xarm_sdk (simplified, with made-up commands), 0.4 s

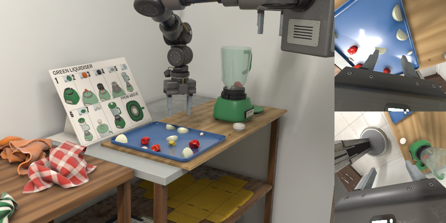R 320 40 406, 0 0 -100, 98 17 0, 82. L 464 329 110, 0 0 -100, -23 -97 0, 62. Camera -840 1143 534, 83 -49 -26, -50 -86 1
right.set_servo_cartesian([320.2, 40.3, 405.6, 179.9, 0.1, 100.0])
right.set_gripper_position(635)
left.set_servo_cartesian([463.7, 328.8, 110.2, -180.0, 0.2, -13.2])
left.set_gripper_position(476)

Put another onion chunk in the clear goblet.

right.set_servo_cartesian([320.3, 39.9, 404.7, 180.0, 0.1, 99.9])
left.set_servo_cartesian([451.9, 363.8, 72.0, -180.0, -0.2, -7.3])
